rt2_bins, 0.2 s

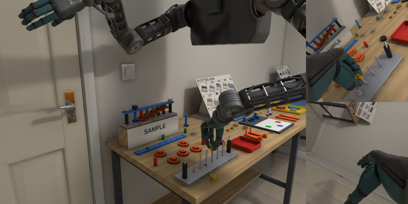R 744 -135 534, 53 -72 -44, 75 64 -15, 96, tips 15 -12 123, 21 106 124, 4 106 125, -13 107 122. L 249 130 83, 0 0 -100, 33 94 0, 8, tips 15 -35 124, 24 -57 125, 7 -58 125, -10 -42 57. Base. Camera 923 579 451, -62 -75 -23, -77 64 -2

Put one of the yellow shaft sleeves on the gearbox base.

0 128 128 128 128 128 128 0 128 128 128 128 128 128 128 128 128 128 128 128 128 128 114 128 128 128 255 128 128 128 128 128 128 128 128 128 128 128 128 128 128 128
